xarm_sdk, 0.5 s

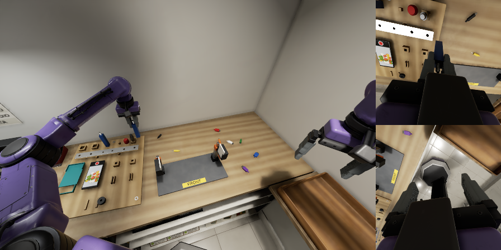R 407 -288 357, 0 0 -100, -34 -94 0, 94. L 562 407 208, 0 1 -100, 42 -91 0, 19. Base. Camera 131 20 684, 71 17 -69, 23 -97 0
right.set_servo_cartesian([406.9, -287.9, 357.0, 179.9, -0.2, -19.9])
right.set_gripper_position(850)
left.set_servo_cartesian([561.6, 407.1, 207.6, -179.8, -0.2, 25.1])
left.set_gripper_position(176)
base.move(0.0, 0.0, 0.0)

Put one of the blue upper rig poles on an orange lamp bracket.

right.set_servo_cartesian([406.6, -288.2, 357.1, 180.0, -0.2, -19.9])
left.set_servo_cartesian([567.6, 271.8, 234.9, -179.9, -0.2, 26.2])
left.set_gripper_position(0)
